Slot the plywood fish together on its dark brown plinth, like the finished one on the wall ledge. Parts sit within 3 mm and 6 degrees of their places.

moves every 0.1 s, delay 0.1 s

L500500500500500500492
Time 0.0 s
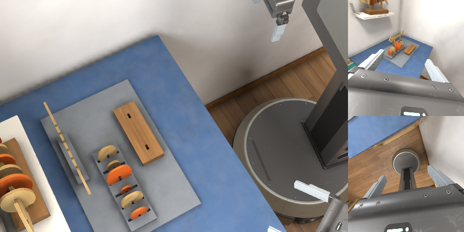C564 R557735431500600500470500595110e531656489 L558740316419528551556508583110e678709285

R501497496501500500500 L500502504499500498500
R504494490502500501500e511490487 L499507510498500496476
R508488480504501502500e522482474 L497513520497500491500
R514483470507502503500e538473462 L495519528496500487479
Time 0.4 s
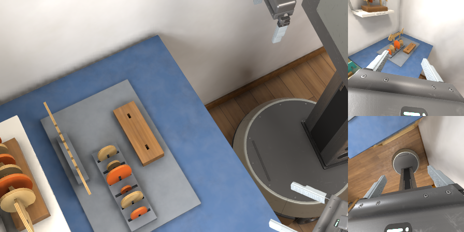C564 R559733428499600503470497595110e535653484 L557743320421534551556507583084e676710284

R520481462509503504500e549471451 L495523534495500484500
R525481457510503504500e555476444 L496525534494500484489
R528484457509504504500 L497521529494500486500
R529489461508504504500 L497515522495500489500
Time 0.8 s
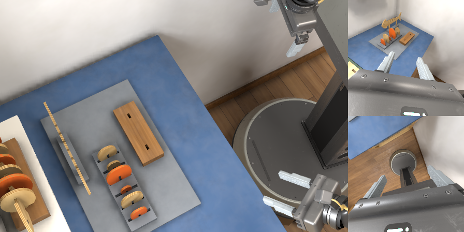C564 R567726412494599515474484595110e555644464 L555751332429552548557501582059e664719279

R525494470506504503500e548493462 L498508513
R519497479504503502500e539495475 L499503507499500497500
R511498489502502501500
R505499496
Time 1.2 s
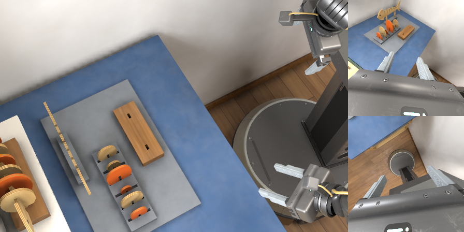C564 R575724403492597522479477595110e570642452 L555753335432557547557500582059e658722277

hold
hold
L500500500
B501500498
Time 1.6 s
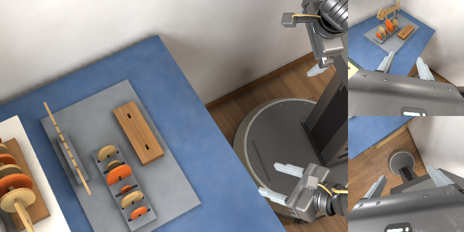C564 R575724403492597522479477595110e570642452 L554753335433557547557500582059e658722277

B504500489
B509500472
L497501501 B515499454
R496501502 B520499439
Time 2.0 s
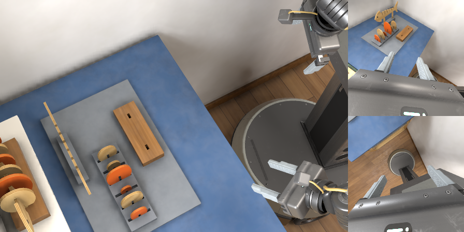C564 R571724406493597523486477596110e568642456 L545753340436557551562500578059e643722275

L495501502 B523499434
B522499435
B520499441
B515499454
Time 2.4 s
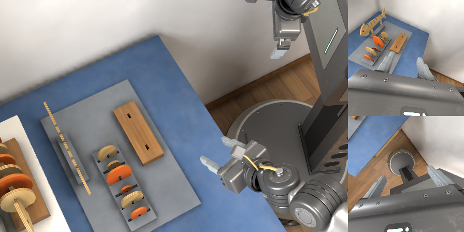C564 R556725417498597523504477597110e564642466 L519754357447557562576500566059e604723275

B510500471
hold
R502500498 L503499498
hold
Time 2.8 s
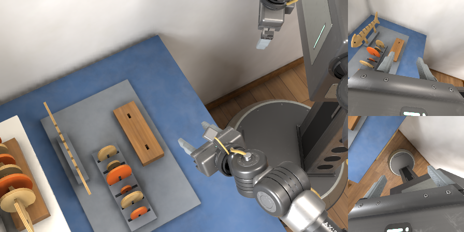C564 R553724421499597523509477597110e563642469 L512754363450558565579500561059e593723276

hold
hold
hold
L497501500
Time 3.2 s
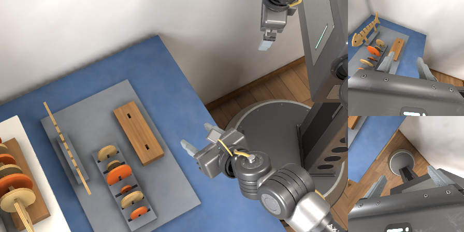C564 R553724420499597523509477597110e563642469 L513753362450557565579500562059e594722276

L495501499500500500496
L489503498500501500500
L482505497500501500497
L472509496500502500500
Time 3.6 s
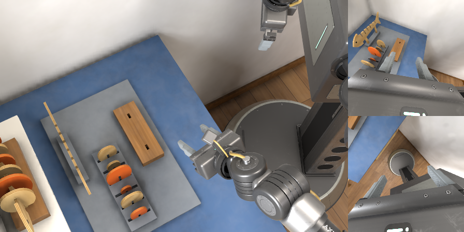C564 R554724420499597523509477597110e563642469 L510754361450557565579500561052e591724276

L464512494500502500496
L456514493500502500500
L452515492500502500497
L448516492499503500500
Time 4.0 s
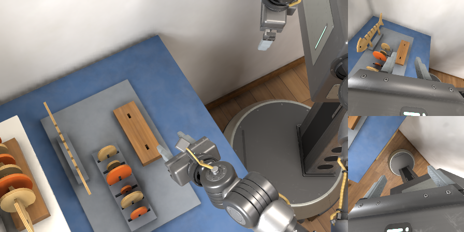C564 R553724420499597523509477597110e563642469 L494759359452557567581499558045e579732280

L446517492499503500496
L446517492499503500500
L445517491500503500497
L446517491500503501500
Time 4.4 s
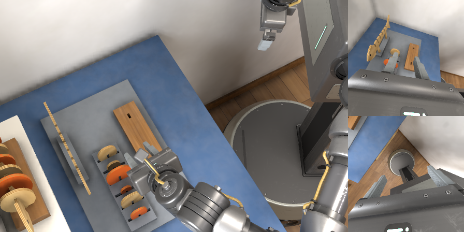C564 R553724420499597523509477597110e563642469 L473766355456558569584499554038e562739287

L446517491500502501497
L447517492499502501500
L450517493499502500500
L455517495499502500500
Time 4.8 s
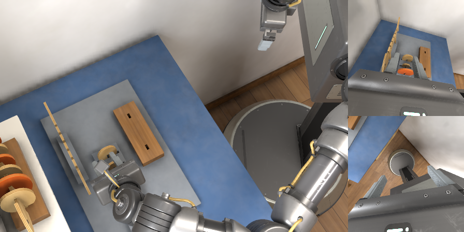C564 R553724420499597523509477597110e563642469 L454773352459557571586499551035e544738299

L462517497
L472515498499501500500
L481512499
L489509500
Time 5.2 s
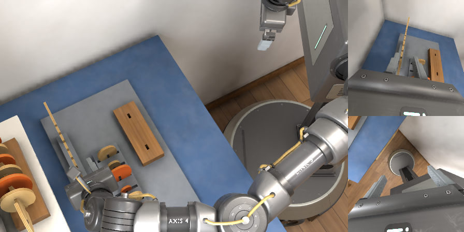C564 R553724420499597523509477597110e563642469 L443778351460557572587499549035e534735309

L494507502
hold
hold
hold
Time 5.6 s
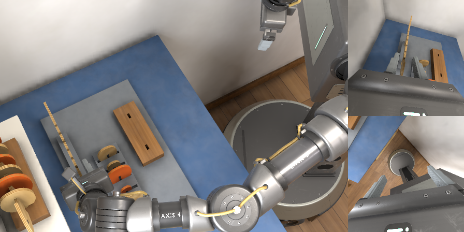C564 R553724420499597523509477597110e563642469 L440780352460558571587500549035e530734313

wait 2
L499502501500500500496
L498505503500500500490
L497510506
L496515508500500501488
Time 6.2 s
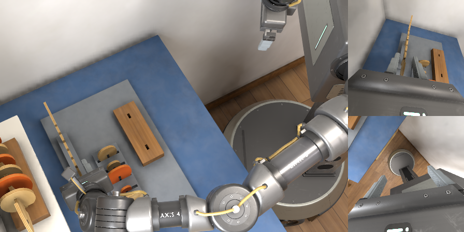C564 R553724420499597523509477597110e563642469 L440782353460558571587500549025e530735314

L495519509
L494521510
L494520510
L495518509
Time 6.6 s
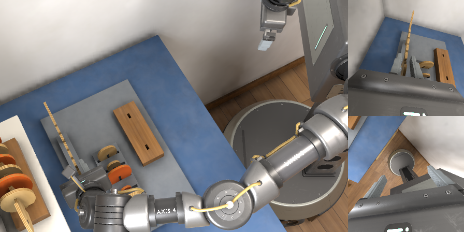C564 R553724420499597523509477597110e563642469 L438790356460557571587500549022e528739318

L496513507
L498508504500500500500
L499503502
hold
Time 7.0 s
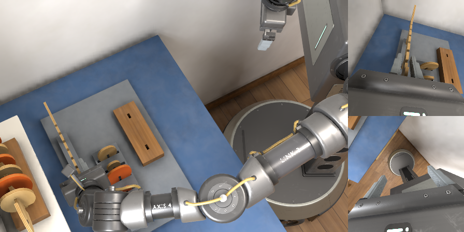C564 R553724420499597523509477597110e563642469 L437794358460557571587500549022e526740320

hold
L500500500500500500478
hold
hold
hold
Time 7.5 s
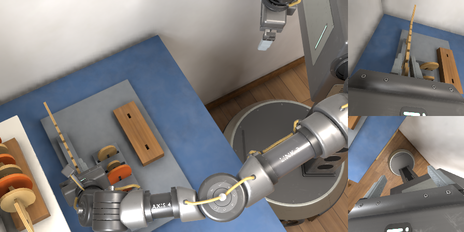C564 R553724420499597523509477597110e563642469 L437794358460557571587500549006e526740321

hold
hold
L500498500
L500491500
L500482500
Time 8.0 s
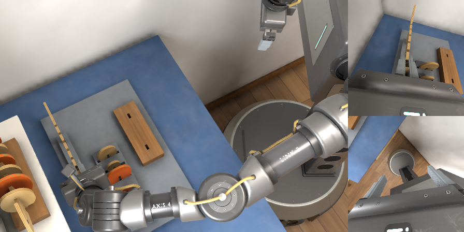C564 R553724420499597523509477597110e563642469 L437793358460557571587500549005e526740320

L502471501
L504465502
L510467505499500501500
L517474508499500503500
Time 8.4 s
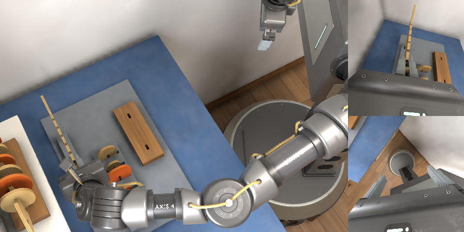C564 R553724420499597523509477597110e563642469 L438781359459558571587501549005e529736315

L526480512498500504500
L534482514497500506500
L543481518496501507500
L548482522496501509500
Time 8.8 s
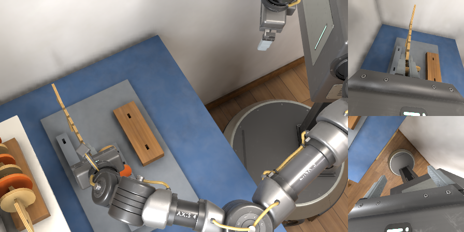C564 R553725420499597523509477597110e563642469 L450774364455558568586509550005e541741303

L552484524496501509500
L553488525496501509500
L553496525495501509500
L550506524495501509500
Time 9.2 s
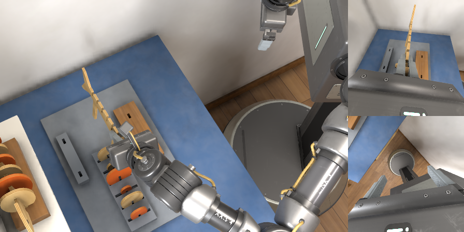C564 R553724420499597523509477597110e563642469 L469769373448556564584523549005e554743293

L546514522496501508500
L540518518497501507500
L531523515498501505500
L524528512498501503500
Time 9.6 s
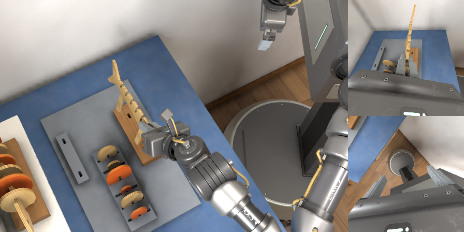C564 R553724420499597523509477597110e563642469 L485776380443554562582533547005e563748289

L515528507
L508524504
L503517501
L501511501
